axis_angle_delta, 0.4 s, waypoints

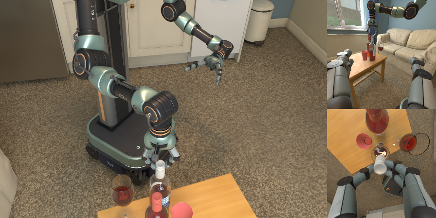R 527 -467 789, 0 0 -100, -89 -46 0, 21, tips 0 -24 145, 12 15 146, -12 13 146. L 410 23 785, 5 -100 1, -100 -5 0, 126, tips 0 75 145, 12 -74 147, -12 -74 147. Camera 840 -930 1543, -40 61 -68, 83 56 2

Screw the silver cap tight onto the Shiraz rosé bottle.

right position: 0.0 0.0 -0.1; rotation: 0.66 0.75 0.00 0.4; gripper: 2.6; thumb: 0.0 -0.4 0.0; index: 0.0 0.3 0.0; middle: 0.0 0.3 0.0
left position: 0.0 0.0 0.0
